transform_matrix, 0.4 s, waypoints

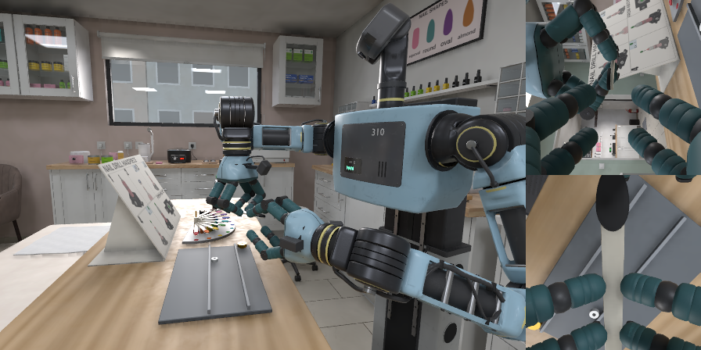R 441 -39 165, -1 2 -100, 93 37 0, 8, tips 19 -12 109, 19 12 109, -19 12 109, -19 -12 109. L 431 53 179, 34 -94 0, 0 0 -100, 24, tips 19 20 131, 19 -20 131, -19 -20 131, -19 20 131. Base. Camera 640 509 336, -42 -90 -13, -91 42 1
right matrix: -0.367 0.930 -0.008 0.441 0.930 0.367 0.018 -0.039 0.020 -0.001 -1.000 0.165; gripper: 0.008; thumb: 0.019 -0.012 0.109; index: 0.019 0.012 0.109; middle: -0.019 0.012 0.109; ring: -0.019 -0.012 0.109
left matrix: -0.940 -0.002 0.342 0.431 -0.342 0.000 -0.940 0.053 0.002 -1.000 0.000 0.179; gripper: 0.024; thumb: 0.019 0.020 0.131; index: 0.019 -0.020 0.131; middle: -0.019 -0.020 0.131; ring: -0.019 0.020 0.131
base: 0.000 0.000 0.000

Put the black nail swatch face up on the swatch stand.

right matrix: -0.752 0.659 -0.010 0.434 0.659 0.752 0.005 -0.163 0.011 -0.003 -1.000 0.139; gripper: 0.000; thumb: 0.019 -0.010 0.108; index: 0.019 0.008 0.106; middle: -0.019 0.008 0.106; ring: -0.019 -0.009 0.106
left matrix: -0.940 -0.001 0.342 0.410 -0.342 0.000 -0.940 0.134 0.001 -1.000 0.000 0.189; middle: -0.019 -0.019 0.131
